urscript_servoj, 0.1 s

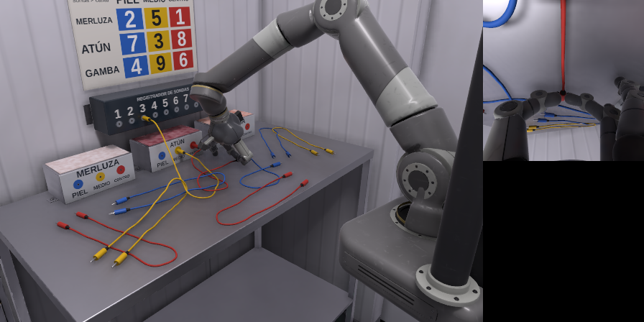R joints 3 38 27 92 -71 78 23, 662 50 15, 13 -44 -89, 99 5 12, 5, tips 0 -16 158, 30 99 173, 0 12 161, -30 95 176. Torso joints 681. Base. Camera -266 682 475, 76 -52 -39, -57 -82 -2
servoj([0.0479, 0.6585, 0.4797, 1.6013, -1.2458, 1.3615, 0.3967])
rq_move(247)
set_thumb([0.000, -0.016, 0.158])
set_index([0.030, 0.099, 0.173])
set_middle([0.000, 0.012, 0.161])
set_ring([-0.030, 0.095, 0.176])
set_torso([0.681])
set_base([0.000, 0.000, 0.0000])

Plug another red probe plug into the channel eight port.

servoj([0.0396, 0.6821, 0.4740, 1.5740, -1.2434, 1.3944, 0.3495])
rq_move(232)
set_thumb([0.000, -0.021, 0.158])
set_index([0.030, 0.099, 0.174])
set_middle([0.000, 0.018, 0.161])
set_ring([-0.030, 0.099, 0.175])
